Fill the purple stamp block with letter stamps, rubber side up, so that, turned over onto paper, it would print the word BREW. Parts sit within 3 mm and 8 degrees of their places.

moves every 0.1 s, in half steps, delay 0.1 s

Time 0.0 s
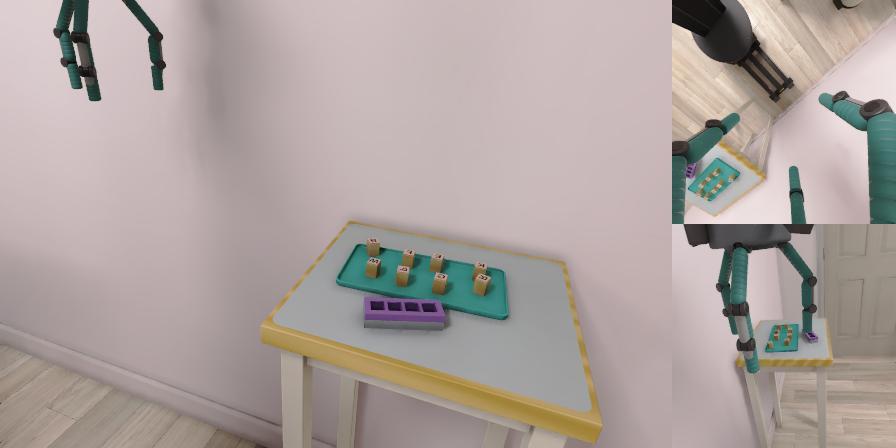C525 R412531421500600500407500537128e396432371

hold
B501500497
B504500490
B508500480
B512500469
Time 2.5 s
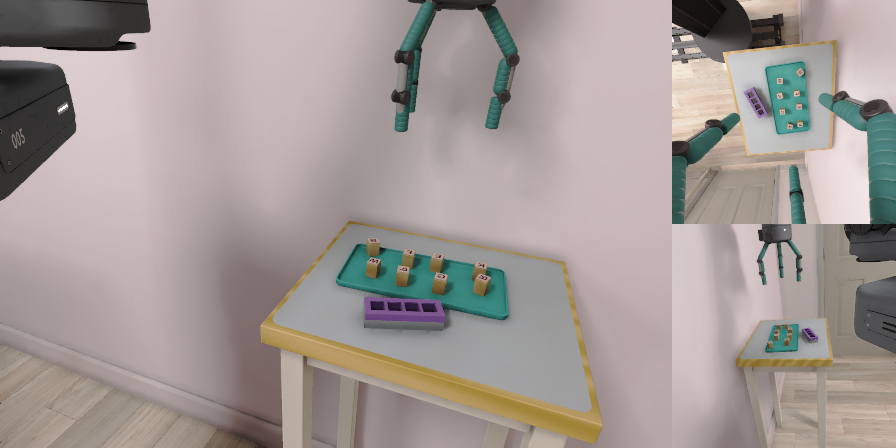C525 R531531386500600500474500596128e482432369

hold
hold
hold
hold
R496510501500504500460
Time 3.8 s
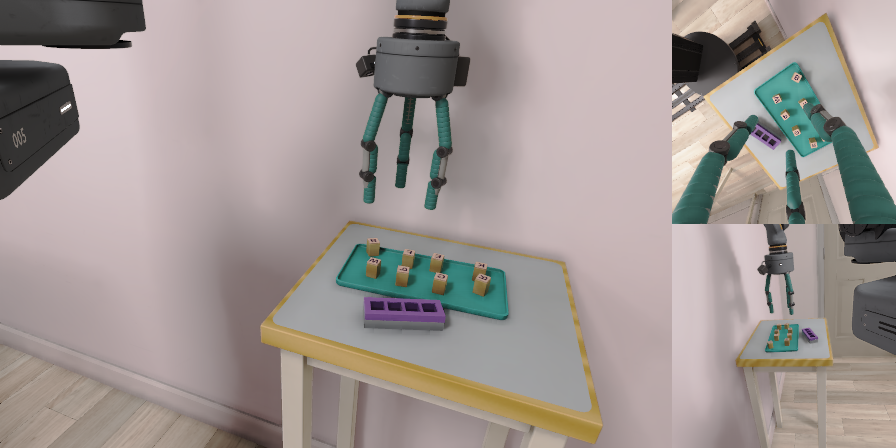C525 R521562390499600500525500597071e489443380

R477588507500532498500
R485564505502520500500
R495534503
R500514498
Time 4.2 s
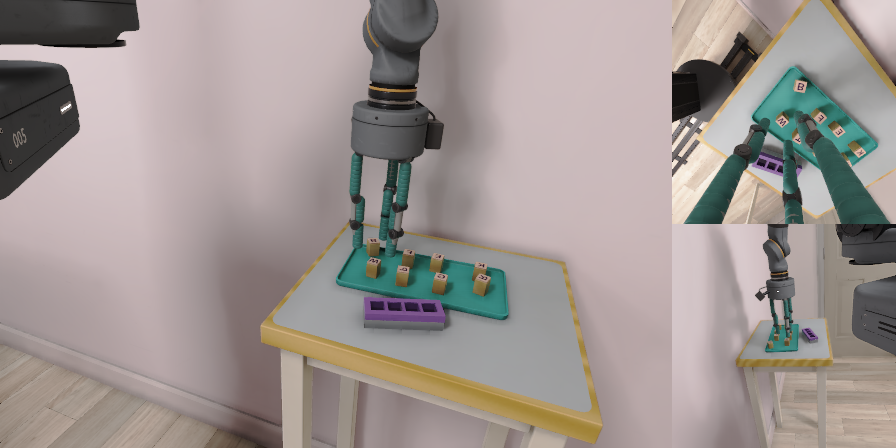C525 R516578392499600500545500590036e494452384

R500504500500500498500
R500500500
hold
R500500500
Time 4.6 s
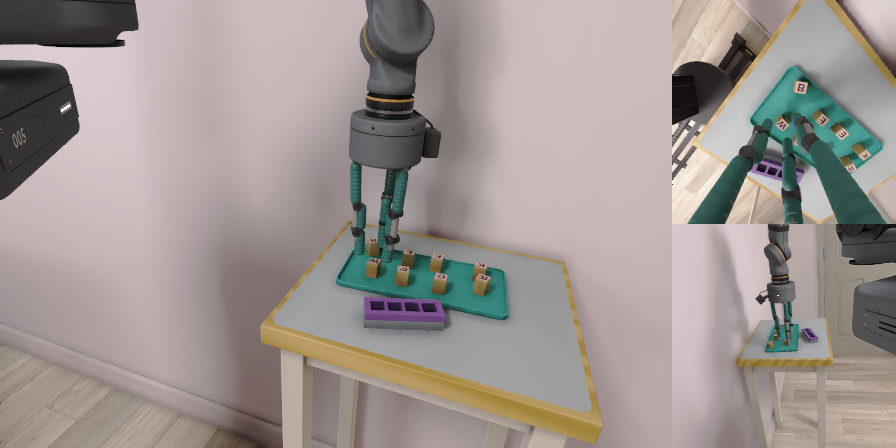C525 R516579392500600500545500589036e494452384

R500506502
R499512504
R499520504
R500524502
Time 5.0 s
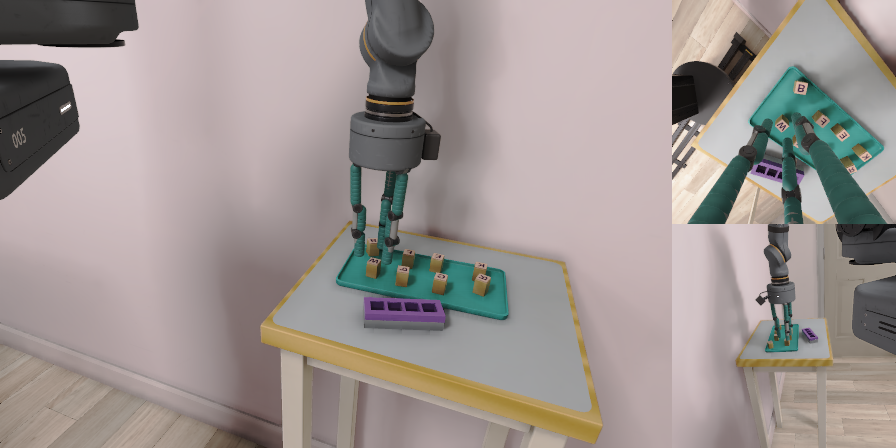C525 R516581392500600500545500589036e494454385

R500522500
R500514500500500500476
R500508500
hold
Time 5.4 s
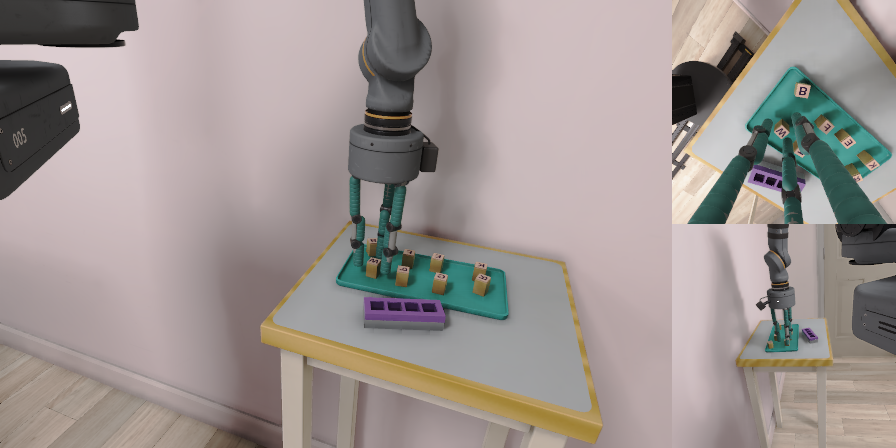C525 R516585393500600500545500590034e496457385

R502502500
hold
hold
hold
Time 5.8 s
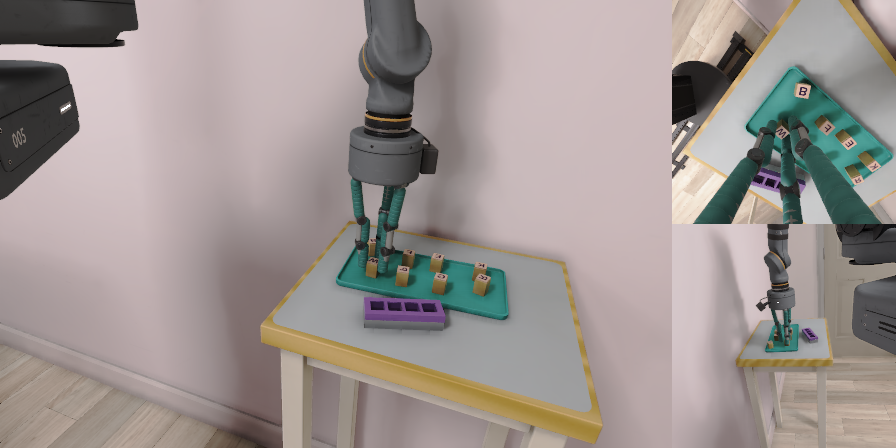C525 R517585393500600500545500590021e496457385

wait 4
R500500500
R500492500
R500482500
R500462500
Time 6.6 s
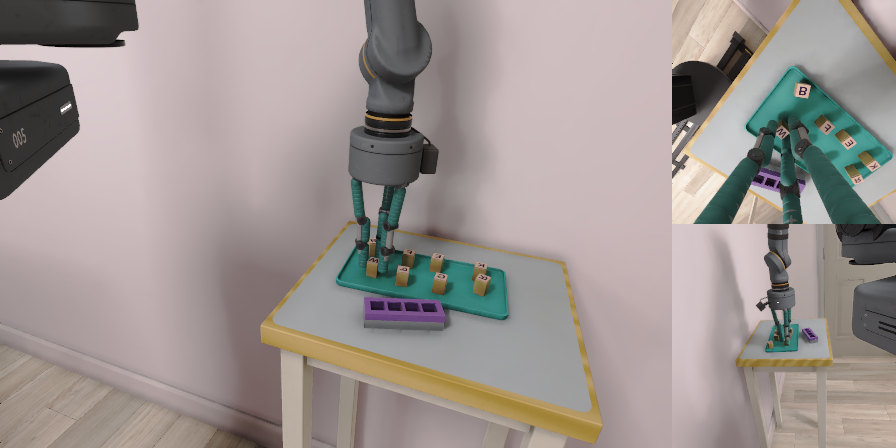C525 R517584393500600500545500590021e495456385

R501446496500498500500
R512450479500490500500
R522466459500482502500
R535484440500472502500
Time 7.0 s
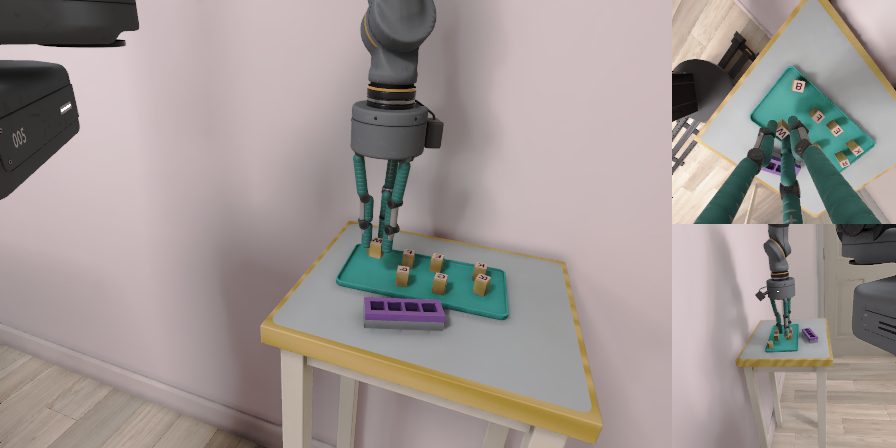C525 R518574390501600500540499592021e493448380

R545496428500466502500
R547500421500464500500
R544500424500466500500
R538500435500470498500
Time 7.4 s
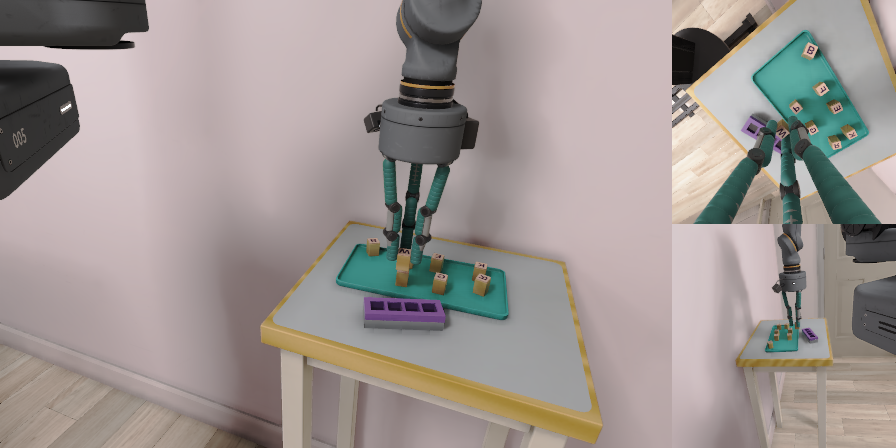C525 R527573374500600501516499599021e500449367

R529502451500476498500
R517506472498486500500
R506512489
R502512498
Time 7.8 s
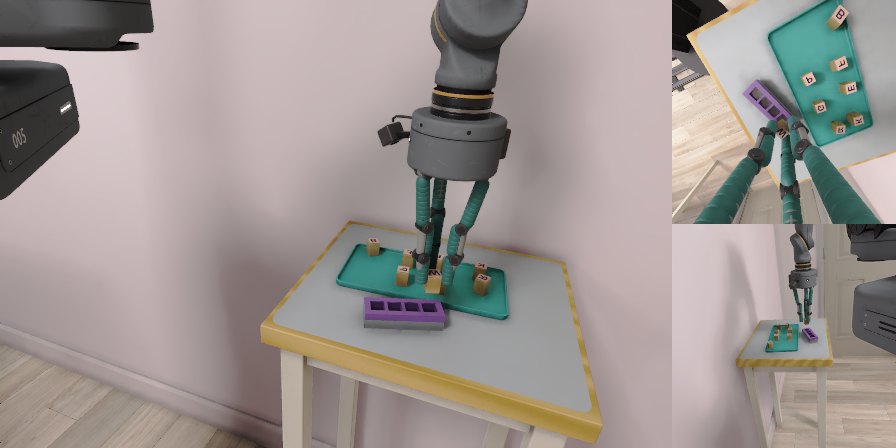C525 R532574365499600500502500600021e503450361

R500510500500500498500
hold
hold
hold
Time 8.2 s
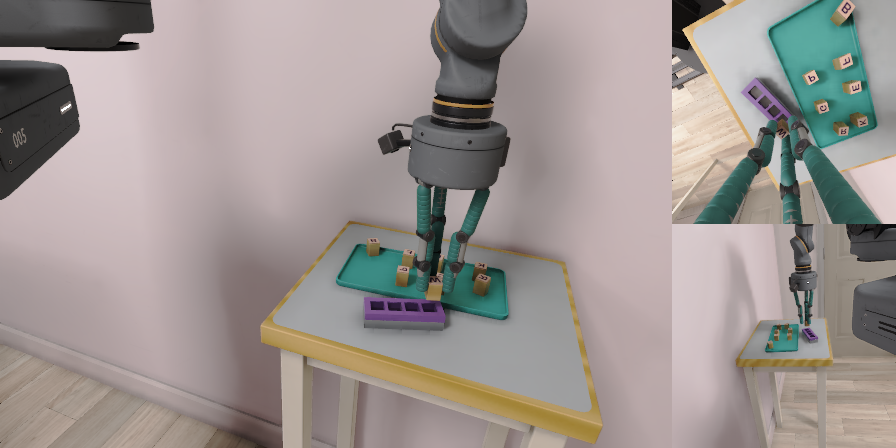C525 R532576365500600500502500600021e503451362

hold
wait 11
R498510502
R499518504
R501520504
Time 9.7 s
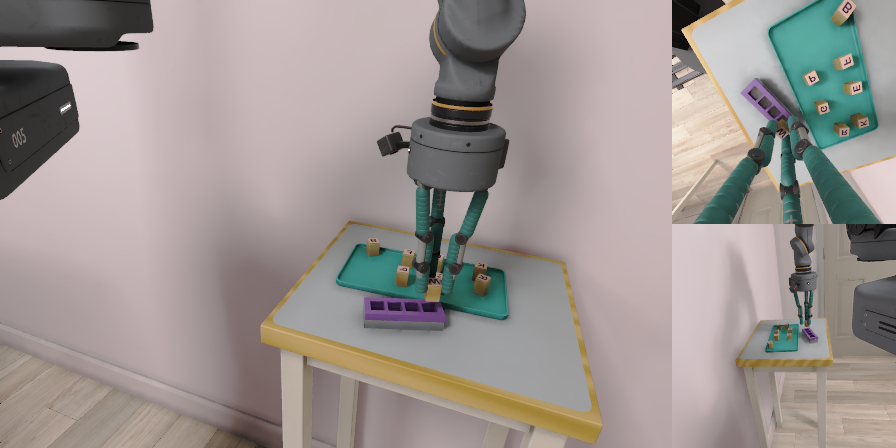C525 R532578365500600500502500600021e504453362

R500518502
R500516500
R500514500
R500510500
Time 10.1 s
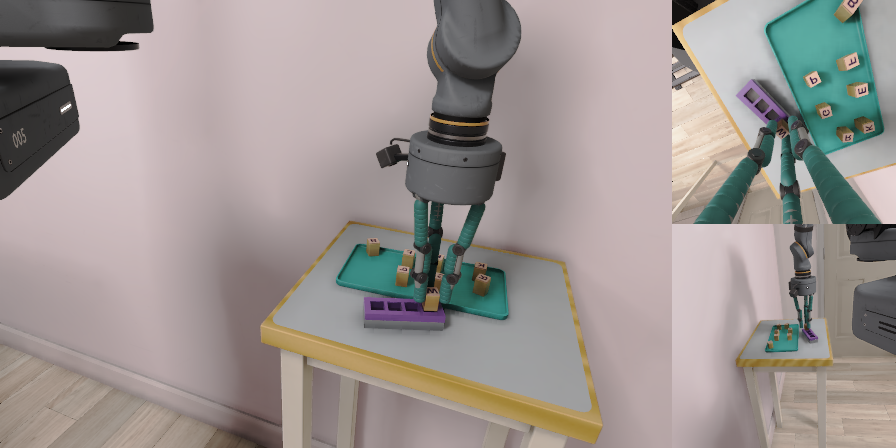C525 R532581366500600500502500600021e506455363

R500506500500498500500
R500502500500492500500
R500500500500486500500
hold
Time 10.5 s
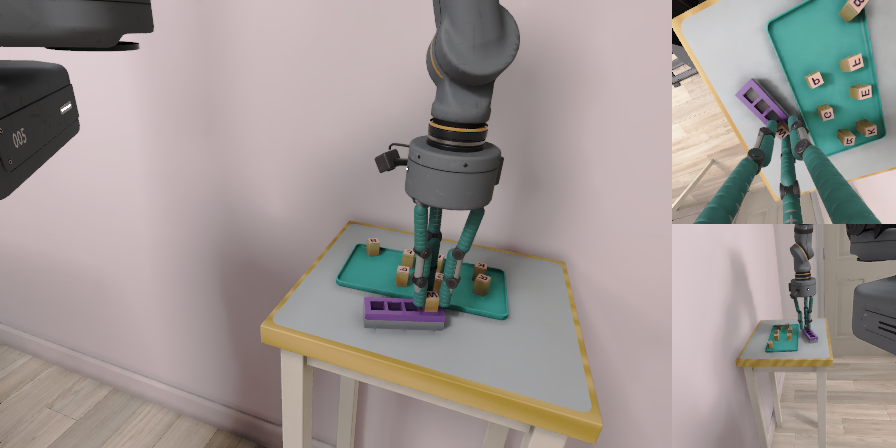C525 R532582366500600500496500600021e506456363

hold
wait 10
R500500500500504500500
R500500500500508500500
R500502500
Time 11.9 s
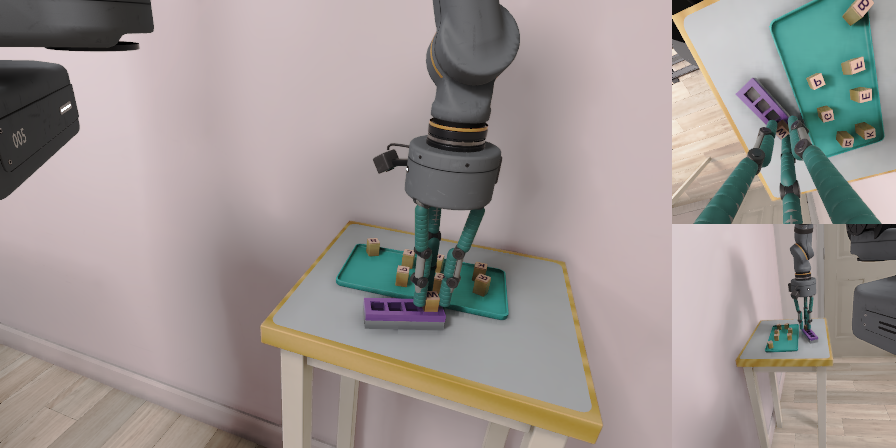C525 R532582366500600500497500600021e506456363

hold
hold
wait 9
R500502500
R500504500
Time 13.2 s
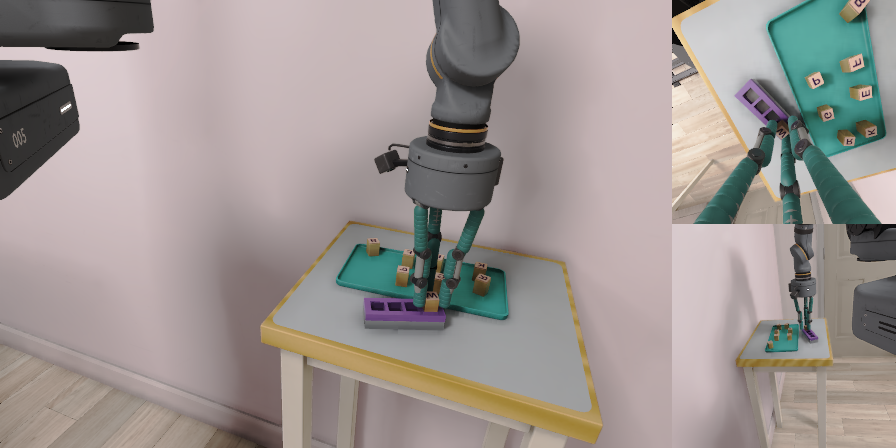C525 R532582366500600500499500600021e506456363

R500506500
R500504500
R500502500
hold
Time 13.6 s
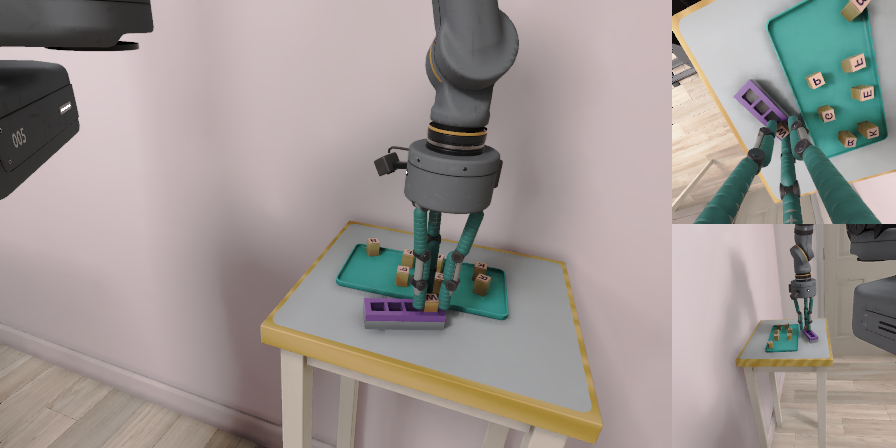C525 R532583366500600500499500600021e507457363

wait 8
R500502500500500500511
hold
hold
hold
hold
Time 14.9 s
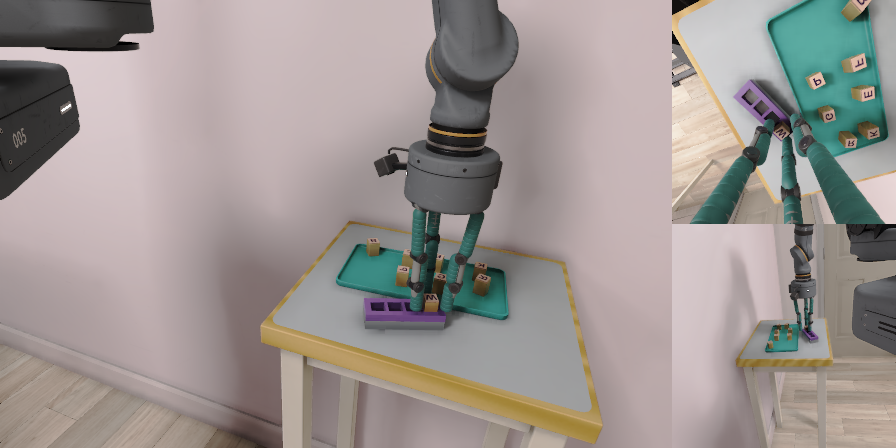C525 R532583366500600500499500600032e507457363

hold
R500492500
R500482500
R501468504
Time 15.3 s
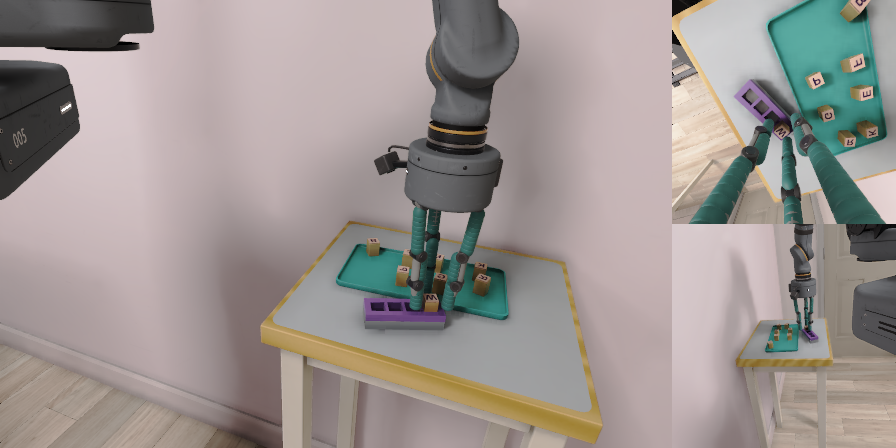C525 R532581366500600500499500600032e506455363

R505460513500500500503
R514468540500498500500
R522484569500494502500
R531496592500492502500
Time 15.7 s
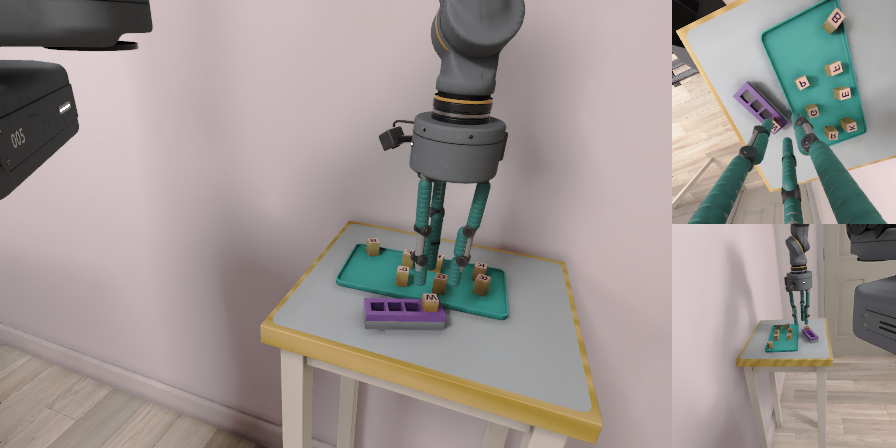C525 R535575373500600500497500600035e503453367

R532504600500492500500
R532514596500492498500
R527520580502494498500
R519518551502496500500
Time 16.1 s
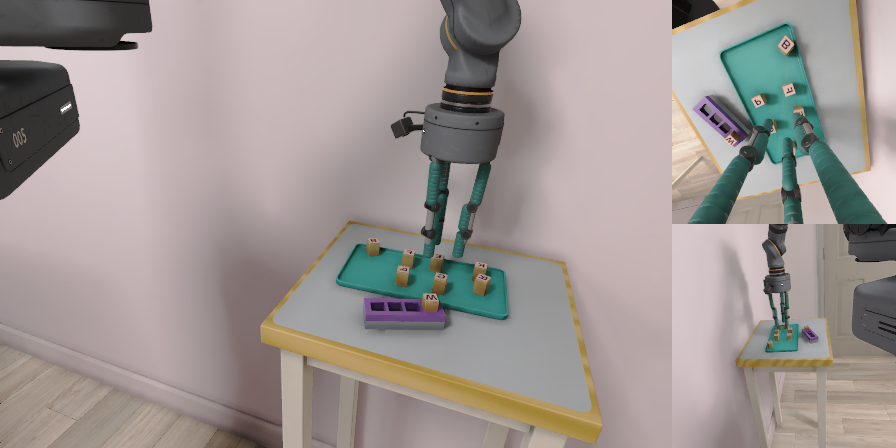C525 R542577393500600499492500600035e504461379

R509514523
R503506505
hold
R500500500
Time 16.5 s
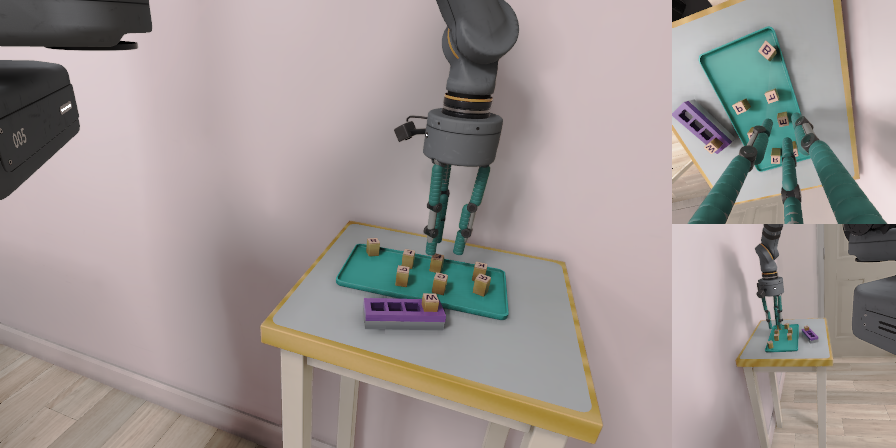C525 R543579396500600500491500600035e504464381

hold
R500502500
R500508498
R500516498
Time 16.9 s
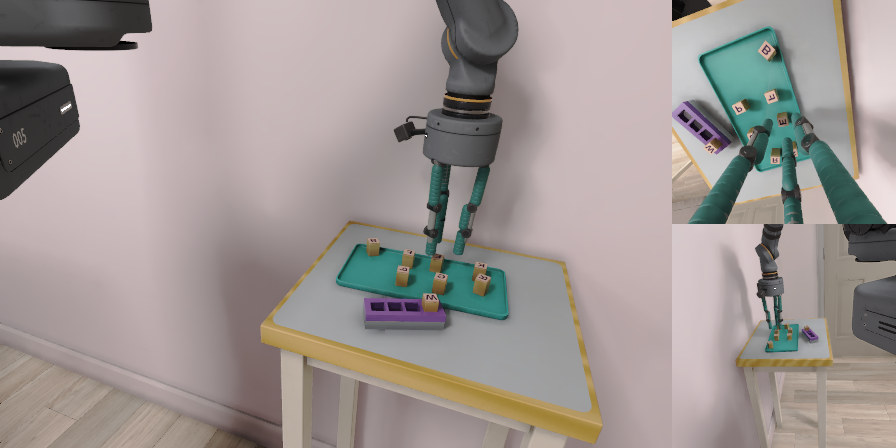C525 R543580396500600500491500600035e505465381

R502522498
R502524500
R500522500
R500514500500500500477
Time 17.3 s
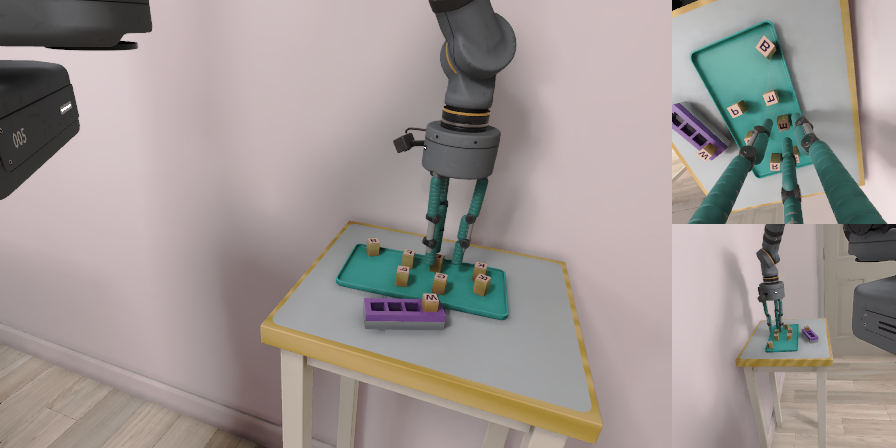C525 R543584396500600500491500600035e506468381

R500508500
hold
R500502500
hold
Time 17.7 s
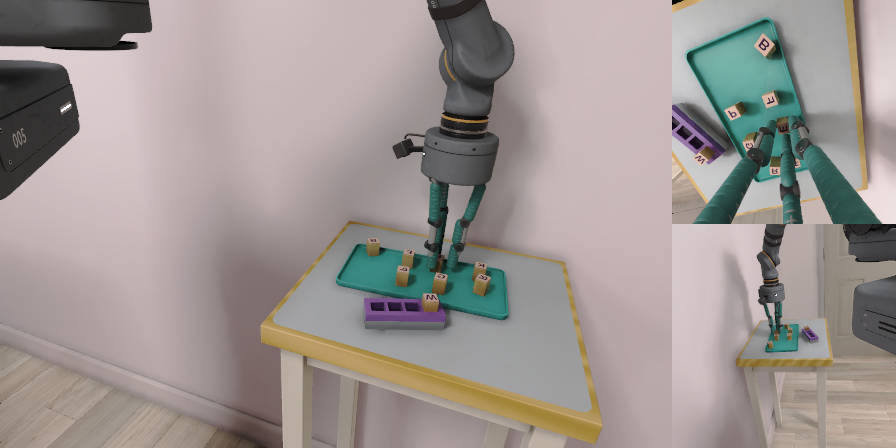C525 R543586396500600500491500600022e506469381

hold
R500494500
R500482500
R500460500
